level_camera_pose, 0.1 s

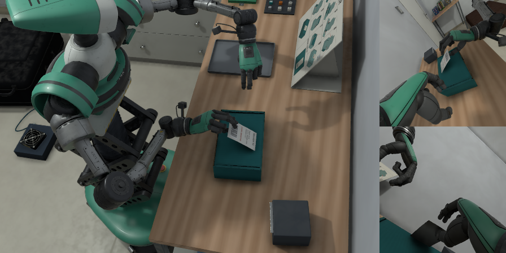R 15 1136 860, 89 41 -18, 41 -91 -6, 22, tips 15 27 124, 23 64 126, 6 64 125, -10 40 66, -21 39 60. L 75 1116 1050, -1 100 -1, -6 1 100, 44, tips 15 -17 124, 24 -76 125, 6 -76 126, -10 -40 66, -22 -39 60. Base. Camera 1290, -9 79 61, 99 11 0
R504784465589541482541409494022t500500500i500500500m500500500r500500500l500500500 L519779513499600499494501600044t500500500i500500500m500500500r500500500l500500500 B500500500

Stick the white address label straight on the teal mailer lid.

R501788465589541482541409494022t500499499i499500500r500500499 L519780509499600499493501600044t500499500
